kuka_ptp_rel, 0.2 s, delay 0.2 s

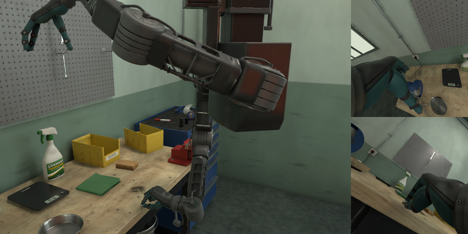R joints -1 11 -72 75 -80 -106 116, 334 -114 26, 65 -48 -59, 48 -35 81, 0, tips 14 36 124, 18 48 124, 6 43 68, -10 40 60. L joints 110 5 -70 63 66 -98 53, 608 -29 659, 0 0 -100, -100 0 0, 96, tips 15 12 123, 21 -106 124, 4 -106 125, -13 -107 122. Torso joints 586. Base. Camera 355 887 670, -15 -95 -26, -99 15 0

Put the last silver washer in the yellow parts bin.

R: PTP_REL {A1 -1.97, A2 0.63, A3 2.29, A4 4.30, A5 -0.24, A6 1.85, A7 -3.05}
R: SET_thumb({thumb_x 0.1, thumb_y 1.4, thumb_z -0.1})
R: SET_index({index_x 0.1, index_y -1.4, index_z 0.1})
R: SET_middle({middle_x 0.0, middle_y 0.0, middle_z -0.9})
R: SET_ring({ring_x 0.0, ring_y 1.0, ring_z -1.7})
L: PTP_REL {A1 0.10, A2 -0.10, A3 0.02, A4 -0.24, A5 0.01, A6 0.01, A7 -0.11}
